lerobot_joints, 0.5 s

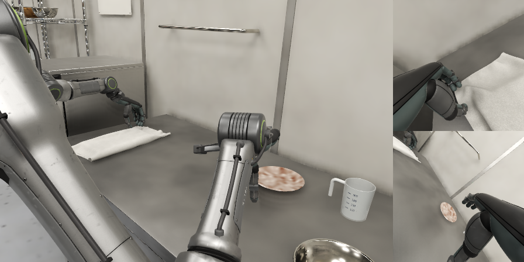R joints 9 39 125 43 -65 -9, 598 -344 182, 42 0 -91, 77 54 36, 114, tips 18 -34 136, 25 145 134, 5 144 136, -15 145 131, -34 139 110. L joints 41 36 40 49 -52 -17, 806 543 19, 2 -14 -99, -100 -5 -2, 45, tips 17 -24 148, 25 -87 149, 5 -87 149, -15 -88 145, -33 -90 130. Torso joints 842. Camera 16 -733 530, 65 68 -34, 73 -68 2
{"right_j1.pos": 8.7, "right_j2.pos": 39.4, "right_j3.pos": 125.4, "right_j4.pos": 42.8, "right_j5.pos": -64.7, "right_j6.pos": -8.8, "right_grip.pos": 100, "right_thumb_x.pos": 17.7, "right_thumb_y.pos": -33.5, "right_thumb_z.pos": 135.5, "right_index_x.pos": 25.1, "right_index_y.pos": 144.6, "right_index_z.pos": 134.5, "right_middle_x.pos": 4.8, "right_middle_y.pos": 144.4, "right_middle_z.pos": 135.7, "right_ring_x.pos": -15.0, "right_ring_y.pos": 145.2, "right_ring_z.pos": 131.0, "right_little_x.pos": -33.9, "right_little_y.pos": 138.8, "right_little_z.pos": 110.3, "left_j1.pos": 41.3, "left_j2.pos": 35.9, "left_j3.pos": 39.5, "left_j4.pos": 49.1, "left_j5.pos": -52.1, "left_j6.pos": -16.9, "left_grip.pos": 40, "left_thumb_x.pos": 17.3, "left_thumb_y.pos": -23.9, "left_thumb_z.pos": 147.9, "left_index_x.pos": 25.3, "left_index_y.pos": -87.2, "left_index_z.pos": 148.9, "left_middle_x.pos": 4.6, "left_middle_y.pos": -86.9, "left_middle_z.pos": 148.5, "left_ring_x.pos": -15.2, "left_ring_y.pos": -88.3, "left_ring_z.pos": 144.7, "left_little_x.pos": -32.6, "left_little_y.pos": -90.0, "left_little_z.pos": 130.2, "t1.pos": 841.8}

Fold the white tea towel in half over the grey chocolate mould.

{"right_j1.pos": 8.7, "right_j2.pos": 39.4, "right_j3.pos": 125.3, "right_j4.pos": 42.8, "right_j5.pos": -64.8, "right_j6.pos": -8.9, "right_grip.pos": 100, "right_thumb_x.pos": 17.8, "right_thumb_y.pos": -33.7, "right_thumb_z.pos": 135.4, "right_index_x.pos": 25.0, "right_index_y.pos": 144.7, "right_index_z.pos": 134.4, "right_middle_x.pos": 4.9, "right_middle_y.pos": 144.4, "right_middle_z.pos": 135.6, "right_ring_x.pos": -14.9, "right_ring_y.pos": 145.5, "right_ring_z.pos": 130.9, "right_little_x.pos": -34.5, "right_little_y.pos": 141.3, "right_little_z.pos": 107.7, "left_j1.pos": 45.1, "left_j2.pos": 35.1, "left_j3.pos": 31.9, "left_j4.pos": 55.4, "left_j5.pos": -52.8, "left_j6.pos": -30.9, "left_grip.pos": 40, "left_thumb_x.pos": 17.4, "left_thumb_y.pos": -23.8, "left_thumb_z.pos": 147.9, "left_index_x.pos": 25.3, "left_index_y.pos": -87.1, "left_index_z.pos": 148.9, "left_middle_x.pos": 4.6, "left_middle_y.pos": -88.7, "left_middle_z.pos": 149.5, "left_ring_x.pos": -15.2, "left_ring_y.pos": -88.4, "left_ring_z.pos": 144.6, "left_little_x.pos": -32.6, "left_little_y.pos": -90.2, "left_little_z.pos": 130.2, "t1.pos": 841.5}
